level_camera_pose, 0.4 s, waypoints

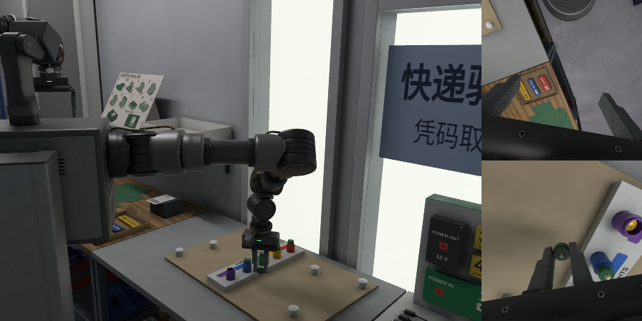R 66 660 1192, 1 100 0, -97 1 24, 22. L -598 196 1339, 0 100 0, -98 0 -19, 110. Base. Camera 737, 0 25 97, 100 0 0
R516665548501600500403501524022 L351549585500600500402500481110 B500500500

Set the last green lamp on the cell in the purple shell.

R497660551500600500401500516018
